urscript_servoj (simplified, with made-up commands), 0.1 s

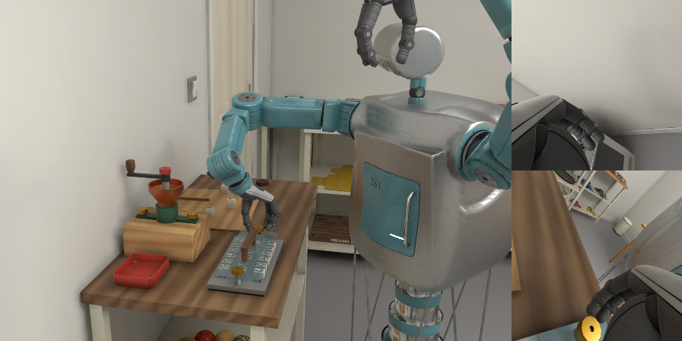R joints 102 43 -109 100 121 -94 -126, 379 -228 909, 0 1 -100, -100 2 0, 35, tips 15 22 124, 24 71 125, 6 72 125. L joints 146 41 -73 70 -90 115 -150, 451 300 1406, 0 0 -100, -100 0 0, 45, tips 15 -17 124, 21 -77 125, 4 -77 125. Torso joints 281. Base. Camera 985 899 1471, -45 -84 -30, -89 47 1
right: servoj([1.7838, 0.7422, -1.9056, 1.7426, 2.1106, -1.6372, -2.1953])
right: rq_move(162)
right: set_thumb([0.015, 0.022, 0.124])
right: set_index([0.024, 0.071, 0.125])
right: set_middle([0.006, 0.072, 0.125])
left: servoj([2.5543, 0.7137, -1.2808, 1.2209, -1.5750, 2.0080, -2.6144])
left: rq_move(137)
left: set_thumb([0.015, -0.017, 0.124])
left: set_index([0.021, -0.077, 0.125])
left: set_middle([0.004, -0.077, 0.125])
set_torso([0.281])
set_base([0.000, 0.000, 0.0000])

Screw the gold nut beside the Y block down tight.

right: servoj([1.8008, 0.6386, -1.9309, 1.8028, 1.9622, -1.7600, -2.4836])
right: rq_move(161)
right: set_index([0.024, 0.072, 0.125])
left: servoj([2.5509, 0.7173, -1.2805, 1.2274, -1.5739, 2.0066, -2.6107])
left: rq_move(136)
left: set_index([0.021, -0.076, 0.125])
set_torso([0.282])
set_base([0.000, 0.000, -0.0001])
